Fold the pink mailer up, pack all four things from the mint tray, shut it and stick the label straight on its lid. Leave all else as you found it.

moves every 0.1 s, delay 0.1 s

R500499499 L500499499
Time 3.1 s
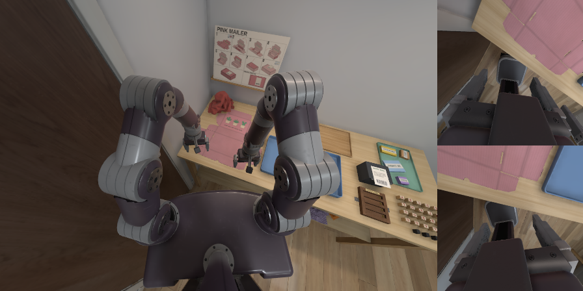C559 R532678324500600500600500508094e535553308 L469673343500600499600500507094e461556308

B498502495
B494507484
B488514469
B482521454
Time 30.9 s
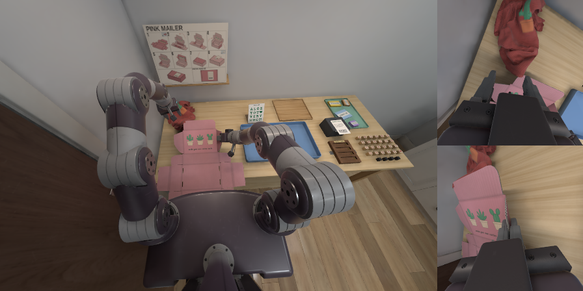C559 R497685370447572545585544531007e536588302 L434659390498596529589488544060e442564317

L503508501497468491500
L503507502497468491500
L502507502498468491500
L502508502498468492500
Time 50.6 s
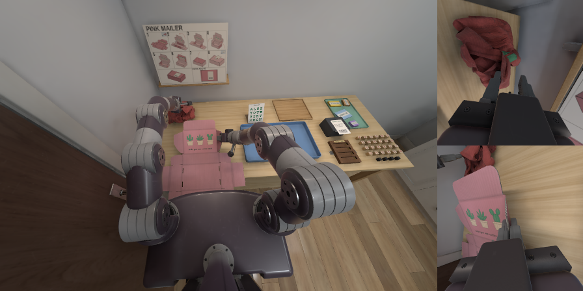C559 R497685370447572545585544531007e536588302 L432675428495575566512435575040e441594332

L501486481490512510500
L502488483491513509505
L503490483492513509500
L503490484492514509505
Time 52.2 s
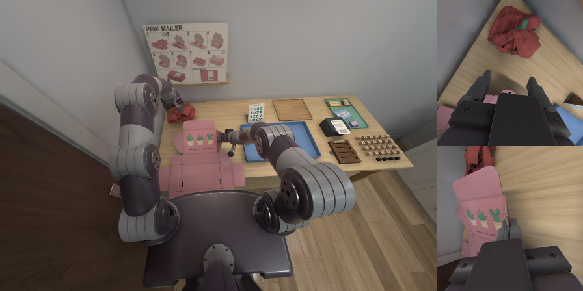C559 R497685370447572545585544531007e536588302 L436659402498595530589488544079e443571323

L501496493497506502500
hold
hold
hold
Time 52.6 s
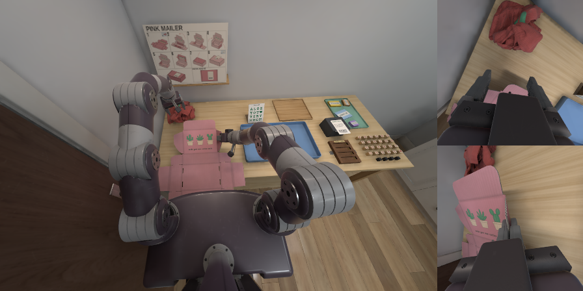C559 R497685370447572545585544531007e536588302 L436658400498596528591491539079e443570323

R500499500
R500499501 B499500500
R500499502 B497500500
R501499503 B496500500
R500498505 B494500500
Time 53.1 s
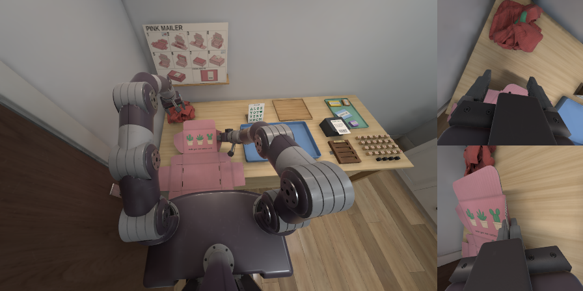C559 R497685371447572545585544531007e536588302 L436658400498596527591491540079e443570322

R500498507 B493500500
R500499507 B492500500
R500499509 B490500500
R500499510 B489500500
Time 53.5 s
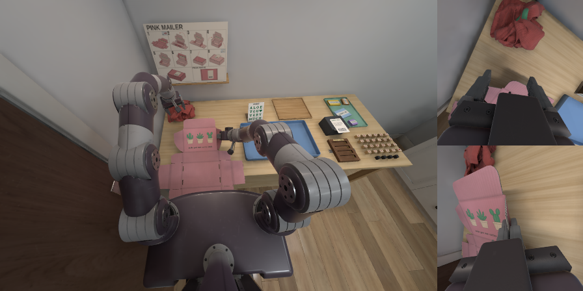C559 R497685374447572545585544531007e536589305 L436658400498596528591491540079e443570322

R500498511 B488500500
R500499512 B487500500
R499499513 B486500500
R499499513 B486500500
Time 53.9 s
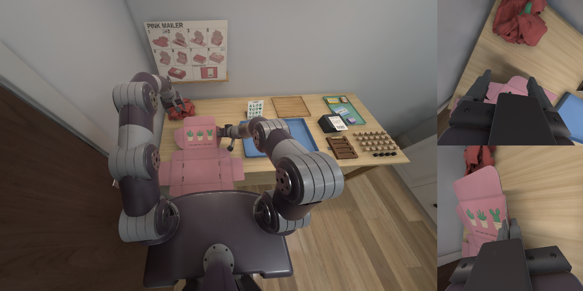C559 R497685380447572545585544531007e535590309 L436658400498596528591491540079e443570322

R499499514 B485500500
R500498515 B484500500
R500498515 B484500500
R499499515 B483500500
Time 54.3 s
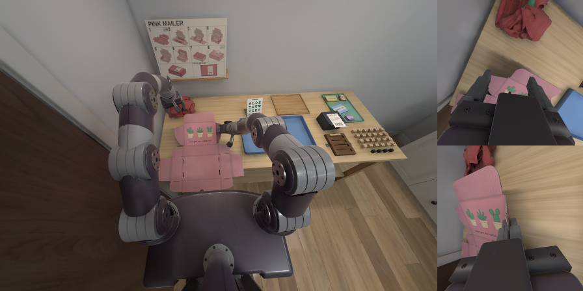C559 R496685386447572545585544531007e535592314 L436658400498596528591491540079e443570321

R499499516 B483500500
R499498516 B483500500
R500498516 B483500500
R500499515 B483500500
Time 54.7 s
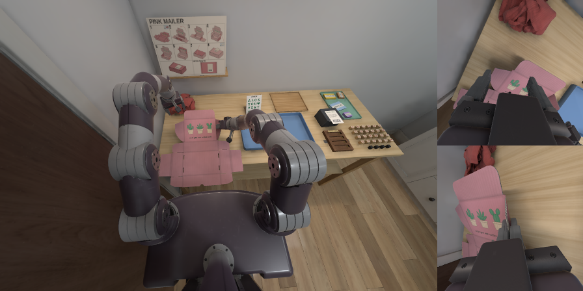C559 R496685394447572545585544531007e535594319 L436658400498596528591491540079e443570322

R499499515 B484500500
R499499515 B484500500
R500499514 B485500500
R500498513 B486500500
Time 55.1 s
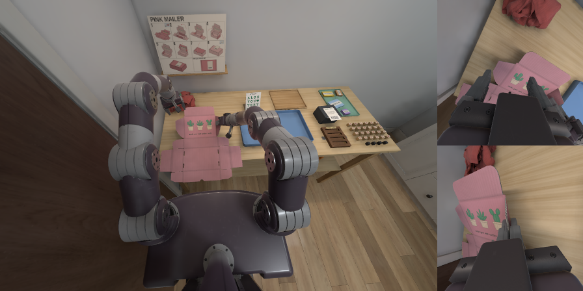C559 R495685400447572545585544531007e534596324 L436658400498596528591491540079e443570322

R500498513 B486500500
R500499512 B487500500
R500499511 B488500500
R499499510 B489500500
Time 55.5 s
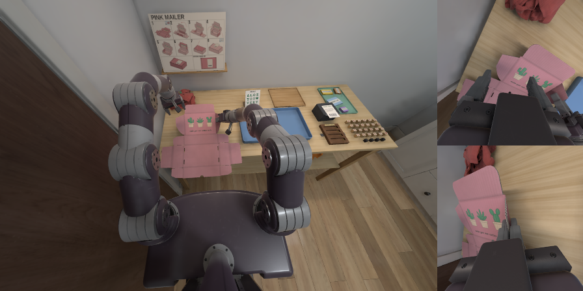C559 R495685406447572545585544531007e534599327 L436658400498596528591491540079e443570322

R499499509 B490500500
R500499507 B491500500
R500499506 B493500500
R500498505 B494500500
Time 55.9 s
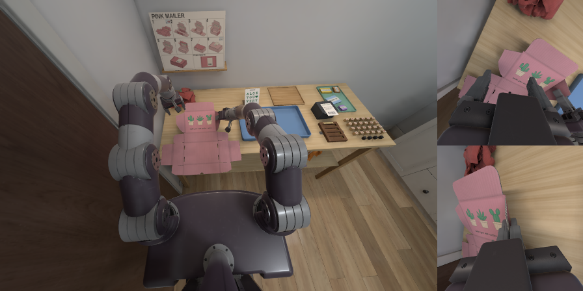C559 R495685410447572545585544531007e534600330 L436658400498596528591491540079e443570322

R500499503 B496500500
R500499502 B497500500
hold
hold
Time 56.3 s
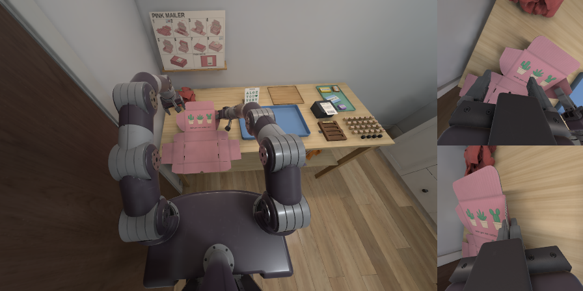C559 R494685412447572545585544531007e533601331 L436658400498596527591491540079e443570322

hold
R501498499500500500500 L510515484496504500503
L519531470492508501506
R501498498 L523537464491509501500
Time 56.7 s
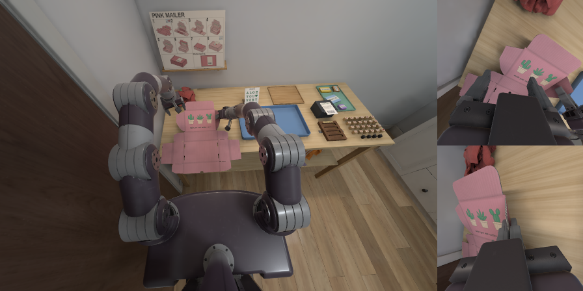C559 R495685412447572545585544530007e534601331 L439663395499597523593492536086e445571322

L523537464491510500503
L523537464491510500500
L522538465491509500503
L522538465491509500500
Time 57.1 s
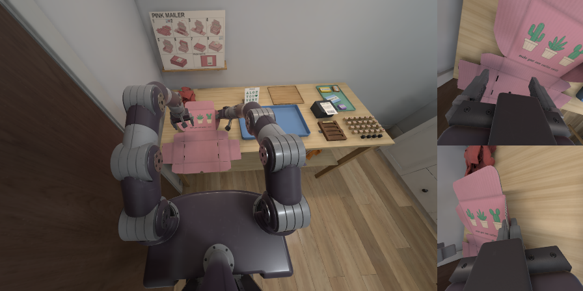C559 R494684412447572545585544530007e534600331 L448679381500599511597497523092e449575324

L522537465491509501500
R500499499 L520536468492509501500
L517534473493507500500
L510528482495504500500
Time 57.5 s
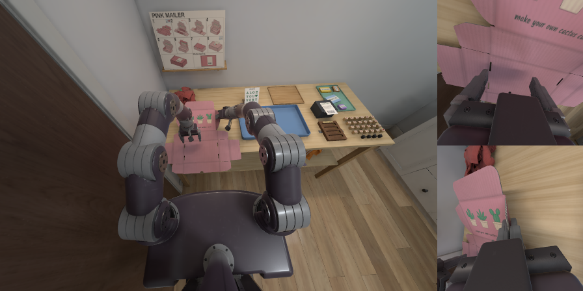C559 R494684412447572545585544530007e533600331 L457696367500600498599500510091e455583327

L505522492498502500500
L501519498
L500517499
L500510499
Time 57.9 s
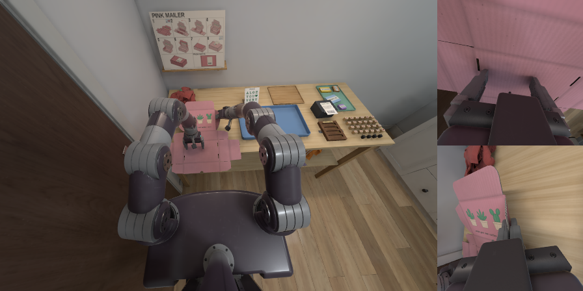C559 R494685411447572545585544530007e533601331 L459706364500600495600500507091e456590329

L500506498500500500500
hold
hold
hold
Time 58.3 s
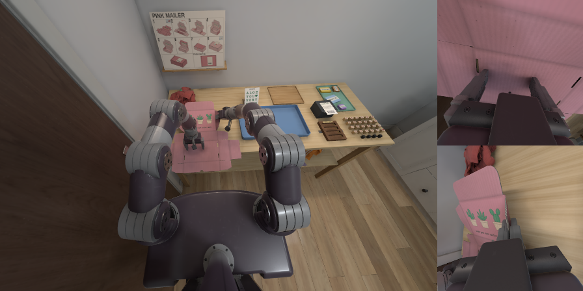C559 R494685412447572545585544531007e533601331 L460706365501600496600500508091e456590330

L499506497
L499507497
L499507497
L499508497
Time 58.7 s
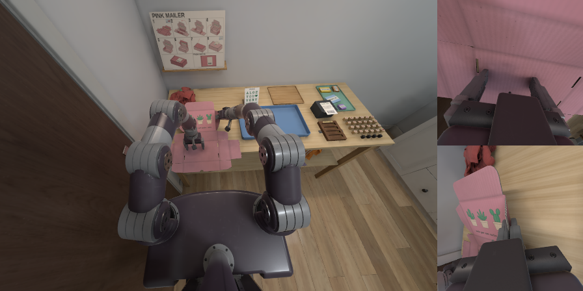C559 R494685412447571545585543531007e533601331 L460707365501600496600499508091e456591330

hold
hold
L499508496
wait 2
R501486489504496497500 L499508496504501501500
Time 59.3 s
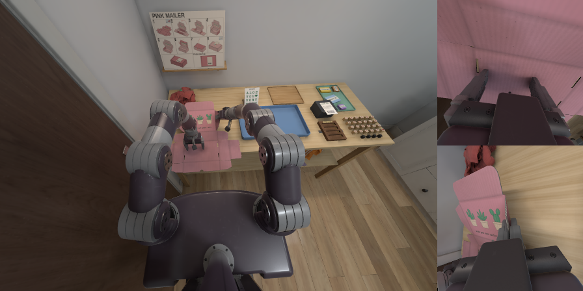C559 R494685412447571545585544531007e533602331 L460707365501600496600500508091e456591330

R501478478508492494500 L499508496508500501500
R502475471510490493500 L499507496506500501500
R502479469509489494500
R503483469508489493500
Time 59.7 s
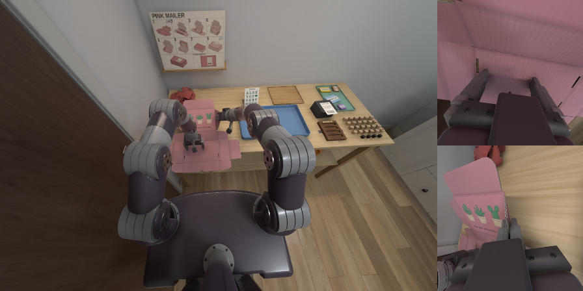C559 R495678403447569550584533544008e534593320 L459707365499600505600500508091e456588329

R503486468509489493500 L499510497499500500500
R503488467510490492500
R504490466511490491500e503487470
R504492465512490491500
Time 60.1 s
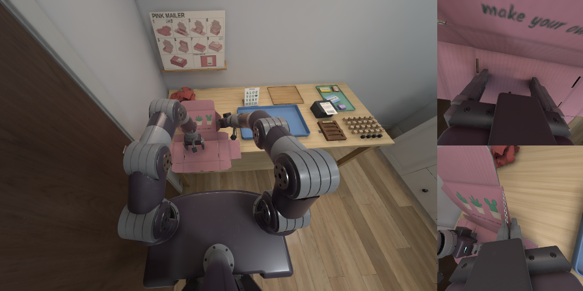C559 R497673390446566553579518558008e536589306 L459707365500600504600500507091e456588329

R504495468512491491500
R502497480507494493500
L498511497
R501499498500499498500
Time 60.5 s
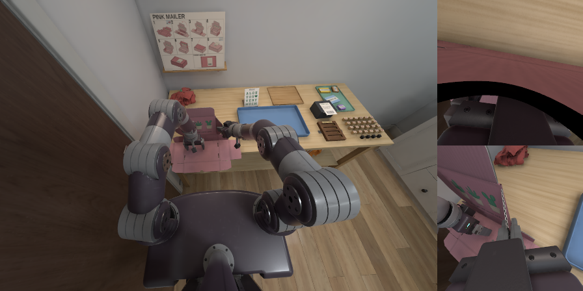C559 R498673379446563556574503567007e537586301 L460707365501600505600498506091e456589329

hold
R500496499
R499498500500499498523
R499498500
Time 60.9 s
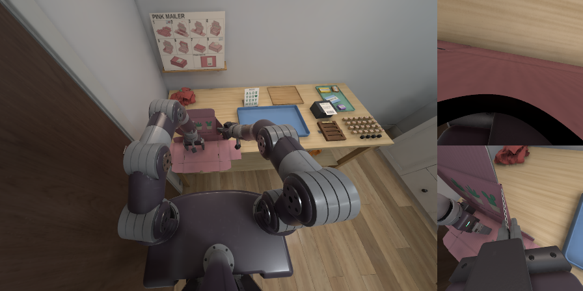C559 R498673379446563556574504567009e537586301 L460707365501600504600499506091e456589329

R500499499500500498500 L498508498500499502503
L499508498
R501498499499500499507 L499508498501499500500
R512486498493499500500
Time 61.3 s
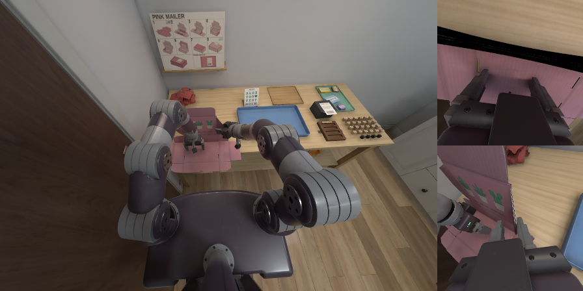C559 R498673379447564556574502567038e537585301 L459708365500600504600500507091e456590329

R523476496487498500495
R526484498484500502500
R523501503484504504492
R519514507484506506500
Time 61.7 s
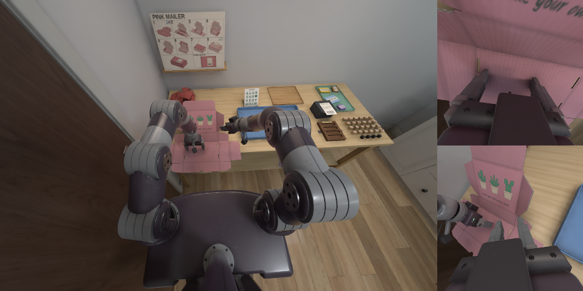C559 R507667378445571544574516566024e542574308 L459708365500600505600500507091e456590330

R517519509485507506492
R516521509485508506500
R515521509486509506493
R515520508486509506500
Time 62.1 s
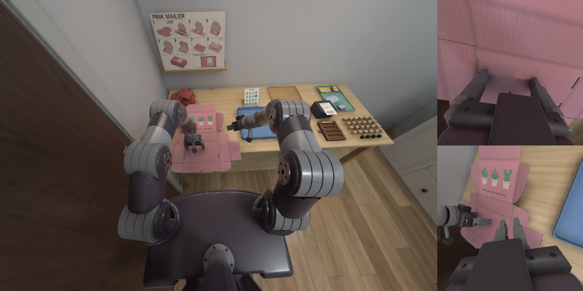C559 R514675382443575533578536551008e546580319 L459708365500600504600500507091e456589329

R515520508486509506492
R515520508486509506500
R514519508488508506500
R508511505493505503500
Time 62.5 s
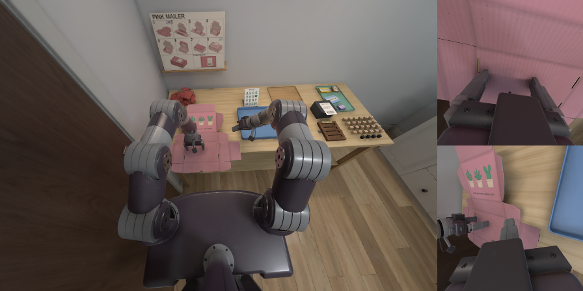C559 R521684386440576524579553531000e551589328 L459708365500600504600500507091e456589329

R502503501
R499499500500501500500
hold
R498502503
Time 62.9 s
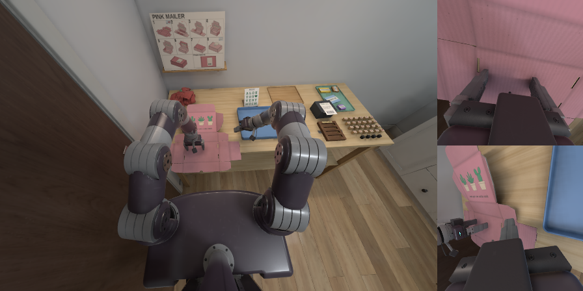C559 R522686387439576523579555526000e552590328 L459708365500600505600500507091e456589329

R491513515497501499500
R484524527495502499500
R481530529495502500500
R482531524497502500500
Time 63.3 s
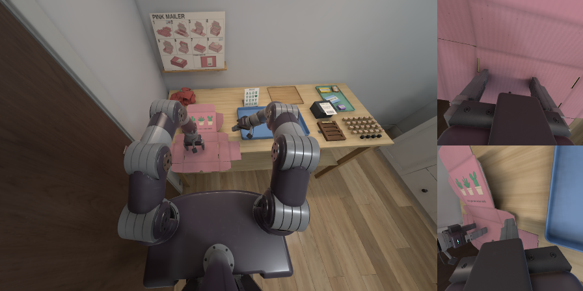C559 R518693394440577520580556522000e548602335 L459708365500600504600500507091e456589329

R484529515
R486524507
R490515498
R494506491
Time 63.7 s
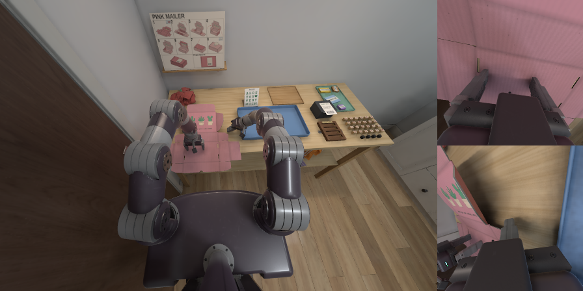C559 R512705399440578519580557520000e545613337 L459708365500600504600500507091e456589329

R496497489
R496492490
R495489490
R493487486
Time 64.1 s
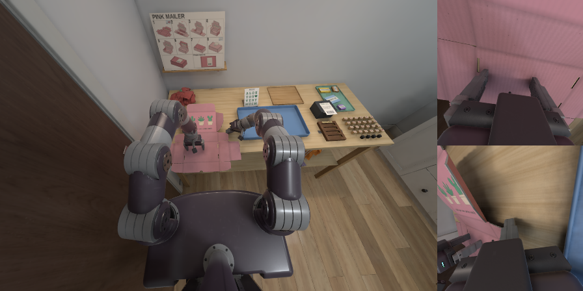C559 R510703396441578520580556520000e544608335 L459708365500600504600500507091e456589329

R488485480
R481484475
R471486475
R465486482
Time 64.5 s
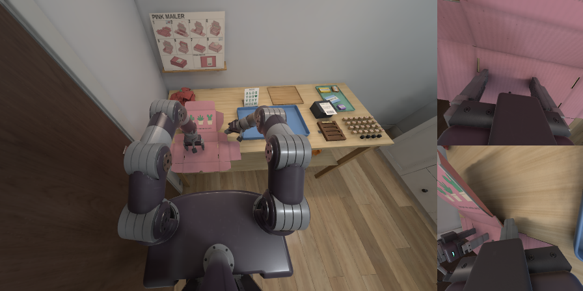C559 R505696388441578520580556520000e540597331 L459708365500600504600500507091e456590329

R460496491e477493499 Le500506500
R460506499
R467515505
R477517508
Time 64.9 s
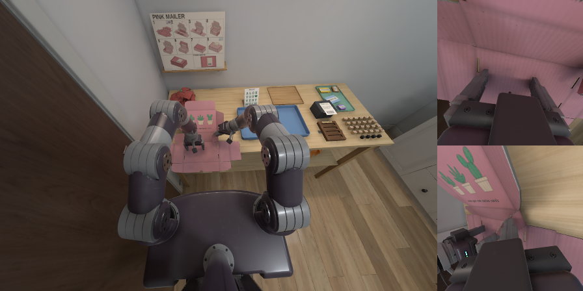C559 R489696385441578520580556520000e531598331 L459708365500600504600500507091e456590329

R488512505
R497502501
R508491497
R516484494
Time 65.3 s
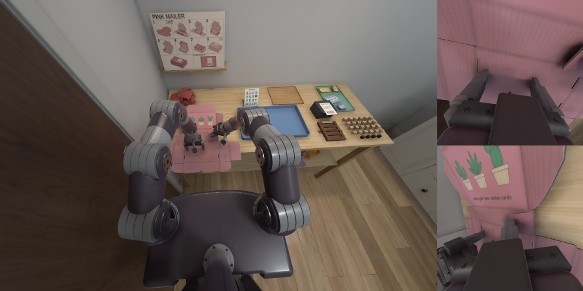C559 R486699386440578519580556520000e530600331 L460708365500600504600500507091e456590329

R522485493
R525488495
R527494497
R528499496
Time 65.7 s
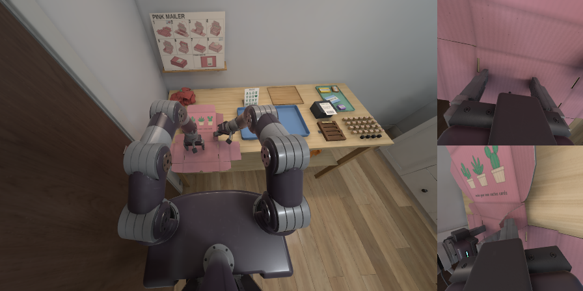C559 R495693384440578520580556520000e536594330 L459708365500600505600500507091e456590329

R523500480
R516500462499500500500
R510501451
R505502449500499499500
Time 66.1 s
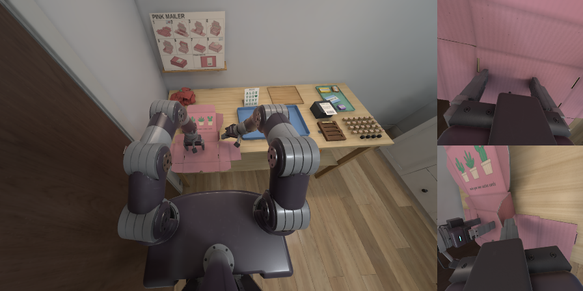C559 R504693373440578520580557520000e541589324 L459708365500600504600500507091e456590329

R496504449502499497500
R488506450503500495500
R482508451504501495500
R480509452505501496500
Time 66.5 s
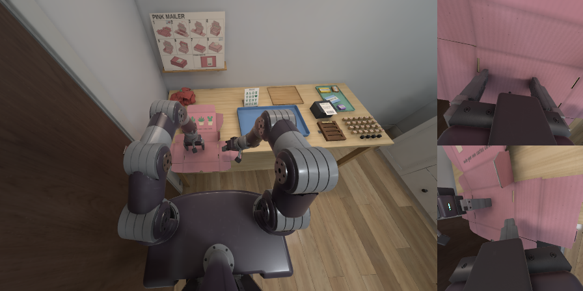C559 R502695352444580523583552522000e537586310 L459708365500600504600500507091e456590329

R480509452506501497500
R480509453505501498500
R480509453505501499500
R482508457505501500500
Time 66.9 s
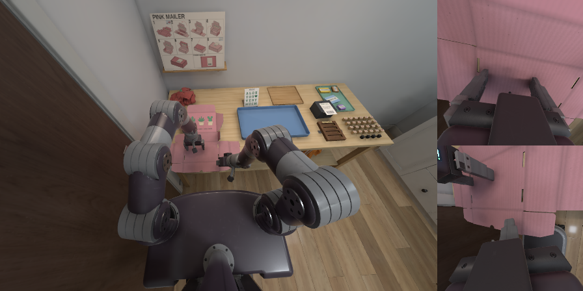C559 R494699331448580531585546524000e528586299 L459708365500600505600500507091e456590329

R490505474503501500500
hold
R499500500
hold
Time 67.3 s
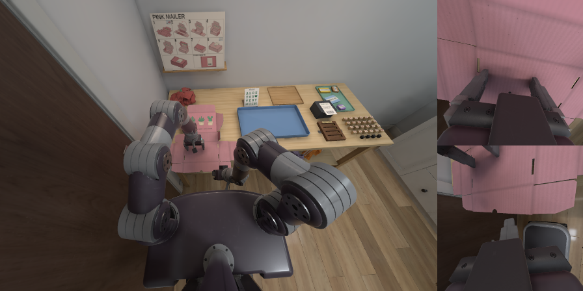C559 R490701321449579534586545525000e523587297 L460708365500600505600500507091e456590329

R500503501
R501521502e492521517
R501539504
R501538511e493538527 Le500506502
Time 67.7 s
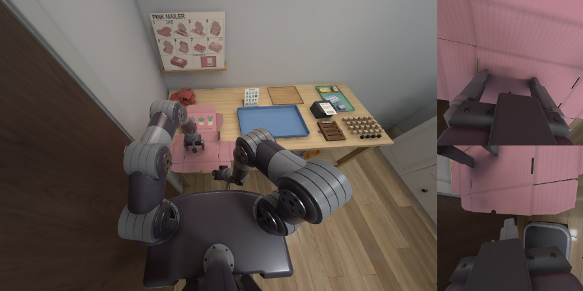C559 R491706322448579534585545525000e521594303 L459707365500600505600500507091e456589329

R501522517
R500497518
R499474517
R498464521501499500500
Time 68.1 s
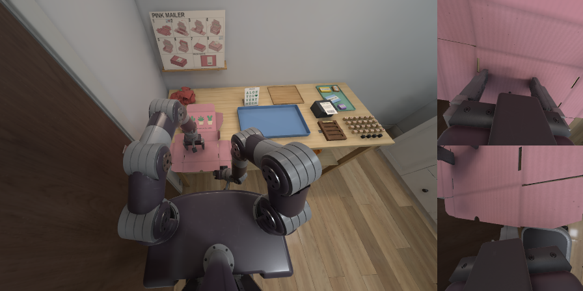C559 R491711327448579534585546525000e522595308 L459706366499600505600500508093e456588329

R497464526
R496468531
R496473535
R496488539
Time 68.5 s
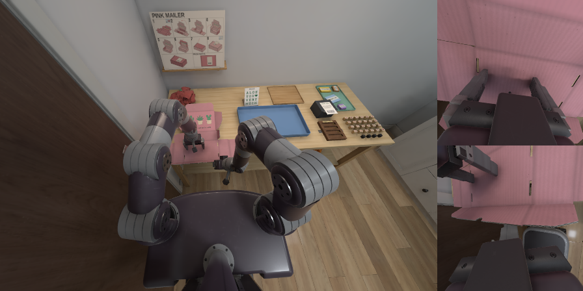C559 R490697337448579533585545526000e525583309 L459706366500600505600500508093e456588329

R497503540
R498512532
R499513522501501500500
R500508512
